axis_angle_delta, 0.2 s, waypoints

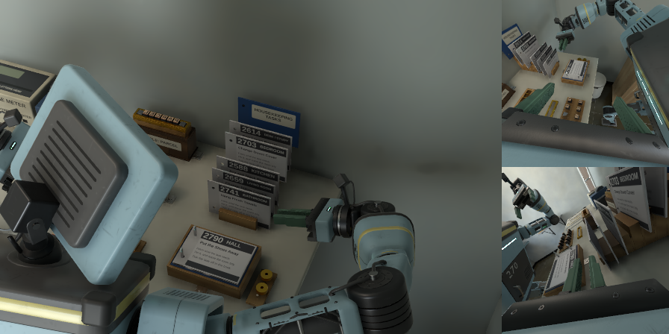R 503 -347 88, 10 96 -25, 93 -18 -33, 14. L 365 61 255, -2 -84 -54, -98 11 -14, 110. Base. Camera -530 -492 1295, 69 14 -71, 20 -98 0

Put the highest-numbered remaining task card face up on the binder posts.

right position: 1.7 -0.1 -0.5; rotation: -0.15 -0.99 0.04 13.7
left position: 0.1 0.0 0.0; rotation: 0.42 0.47 -0.78 0.1
base: 0.0 0.0 0.0
